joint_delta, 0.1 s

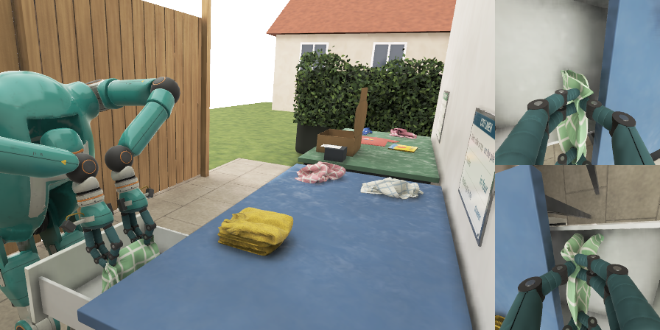R joints 86 52 -90 109 63 -67 -98, 477 -132 837, 30 1 -95, -95 -2 -30, 0, tips 0 -11 144, 12 3 145, -12 2 145. L joints 107 25 -109 94 -104 57 98, 478 -14 838, 32 2 -95, 95 -1 32, 0, tips 0 9 144, 12 -4 146, -12 -5 145. Torso joints 476. Base. Camera 1101 -637 1290, -44 86 -26, 89 46 4

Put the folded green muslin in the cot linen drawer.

R485499493512500501508500t500521488i500485492m500483491 L491492491510505493512500t500480489i500518490m500516492 B500500500
